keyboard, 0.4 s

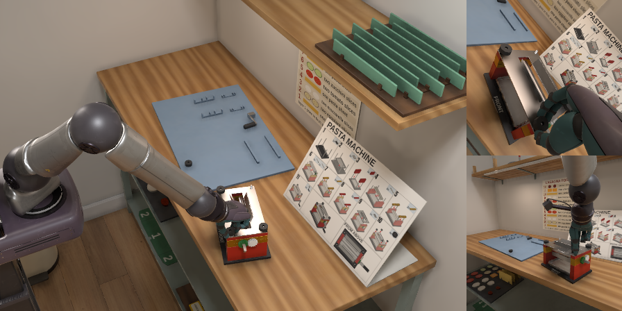R -20 1158 1032, 0 100 0, 70 0 71, 18, tips 13 29 124, 23 62 124, 6 61 123, -10 40 61, -21 39 56. Base. Camera 1290, -1 65 76, 100 1 0

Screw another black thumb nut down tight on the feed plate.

> r1 e43 x15 thumb 1 1 -1 middle 0 1 0 ring 0 1 -4 little -1 1 -4
